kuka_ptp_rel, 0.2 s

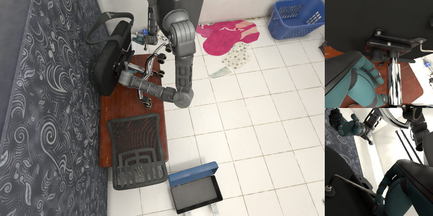R joints -16 35 -63 84 -153 -96 76, 228 -143 744, 86 -21 47, -11 82 56, 0, tips 17 38 107, 20 51 108, 7 45 63, -10 43 56. L joints 2 41 -35 115 64 -73 33, 287 93 697, -69 -38 -62, -73 42 55, 22, tips 15 -28 124, 21 -66 126, 4 -66 125, -12 -66 122. Torso joints 273. Base. Camera 322 795 1839, -12 -32 -94, -95 32 1

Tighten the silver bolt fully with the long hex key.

R: PTP_REL {A1 1.20, A2 -2.25, A3 -0.25, A4 -3.70, A5 -0.47, A6 -4.01, A7 2.10}
L: PTP_REL {A1 0.02, A2 0.11, A3 0.10, A4 0.01, A5 0.11, A6 -0.04, A7 -0.06}
